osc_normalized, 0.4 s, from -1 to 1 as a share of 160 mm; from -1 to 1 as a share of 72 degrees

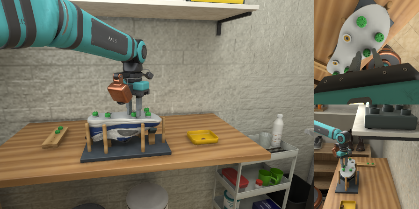R 622 -120 167, 0 0 -100, -41 -91 0, 32. Camera -71 -269 398, 96 8 -27, 9 -100 1

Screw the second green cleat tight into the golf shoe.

[-0.001, 0.001, 0.003, -0.006, 0.003, 0.002, 1.00]
